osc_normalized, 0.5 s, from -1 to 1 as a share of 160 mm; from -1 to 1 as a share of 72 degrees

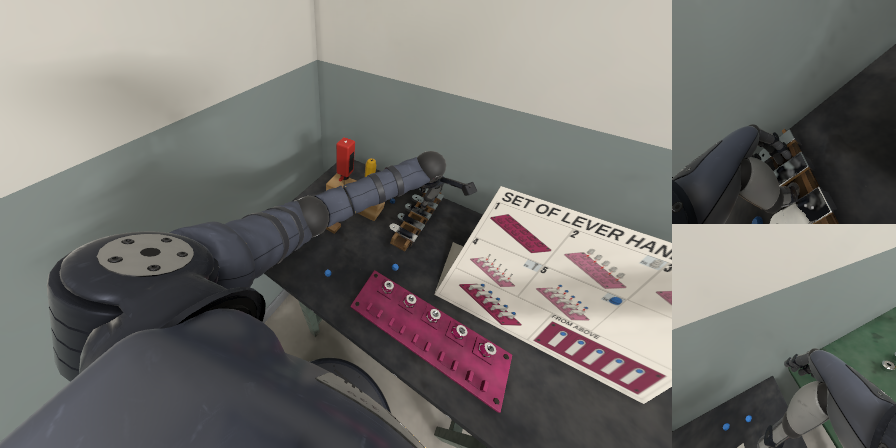R 617 -614 1128, 38 57 -73, 70 -69 -17, 96, tips 15 -12 123, 21 106 124, 4 106 125, -13 107 122, -28 104 102. L 699 89 925, 0 0 -100, -100 6 0, 35, tips 15 -21 124, 23 -70 125, 6 -71 125, -10 -40 66, -22 -39 59. Base. Head 35 52. Camera 111 43 1458, 50 35 -79, 57 -82 0

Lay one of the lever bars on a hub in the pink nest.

[0.000, 0.000, 0.000, 0.000, 0.000, 0.000, -1.00, 0.000, 0.000, 0.000, 0.000, 0.000, 0.000, 0.000, 0.000, 0.000, 0.000, 0.000, 0.000, 0.000, 0.000, 0.000, 0.000, -0.001, -0.008, 0.000, 0.000, 0.000, 0.56, 0.001, -0.045, 0.000, 0.000, 0.013, 0.001, 0.000, 0.047, -0.002, 0.000, 0.000, 0.000, 0.000, 0.000, 0.000, 0.000, 0.000, 0.000, 0.000, 0.000]
